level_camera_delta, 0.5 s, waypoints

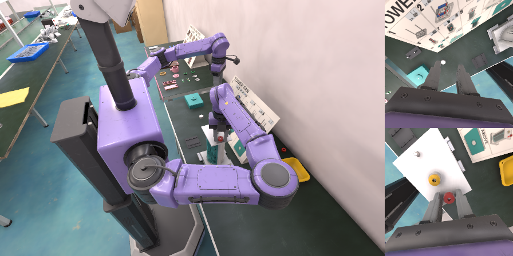R 80 582 540, 0 100 -1, 100 0 -8, 31. L 101 529 884, 0 100 -1, -44 -1 -90, 35. Base. Camera 812, -5 69 72, 100 7 0

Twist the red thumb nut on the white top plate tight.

R500500500500361500500 L500500499
